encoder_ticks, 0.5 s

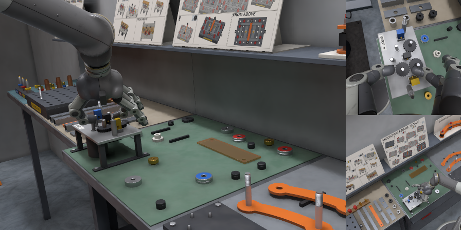R joints 15 -1 1 121 21 61 -14, 535 15 111, 34 41 -85, 78 -63 1, 38, tips 0 -32 158, 30 104 171, 0 29 161, -30 104 171. Torso joints 593. Base. Camera -133 -751 388, 76 60 -27, 60 -80 -9
2224,2033,2058,3421,2290,2743,1891,38,0,-32,158,30,104,171,0,29,161,-30,104,171,593,0,0,2048

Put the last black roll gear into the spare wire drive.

2222,2028,2061,3395,2272,2754,1930,37,0,-31,158,30,124,158,0,29,160,-30,124,157,593,0,0,2048
